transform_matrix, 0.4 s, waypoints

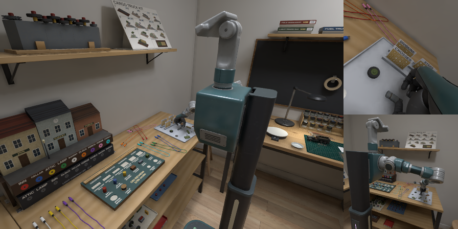R 464 -438 30, 0 0 -100, 99 -11 0, 14, tips 17 27 106, 18 67 107, 6 44 74, -10 40 66, -21 39 60. Base. Camera -118 651 680, 48 -78 -40, -85 -53 2
matrix: 0.111 0.994 -0.001 0.464 0.994 -0.111 0.001 -0.438 0.001 -0.001 -1.000 0.030; gripper: 0.014; thumb: 0.017 0.027 0.106; index: 0.018 0.067 0.107; middle: 0.006 0.044 0.074; ring: -0.010 0.040 0.066; little: -0.021 0.039 0.060
base: 0.000 0.000 0.000

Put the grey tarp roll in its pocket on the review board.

matrix: 0.119 0.993 0.009 0.465 0.993 -0.119 -0.005 -0.439 -0.004 0.009 -1.000 0.001; middle: 0.007 0.044 0.074; little: -0.021 0.039 0.059
